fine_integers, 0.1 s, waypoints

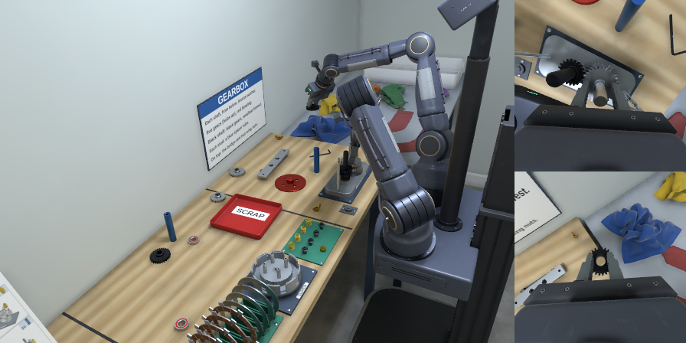R 585 -341 188, 49 -27 -83, -49 -87 0, 25. L 335 -127 90, 20 8 -98, 36 -93 0, 41. Base. Camera -97 1165 860, 47 -71 -52, -86 -51 -9
58454,-34091,18793,27790,-7252,8470,2493,33475,-12666,9023,-30328,-5573,-3229,4147,0,0,0

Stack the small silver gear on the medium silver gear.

58441,-34040,18853,27779,-7240,8427,127,33604,-12623,10959,-30346,-5573,-3244,4147,-12,30,2
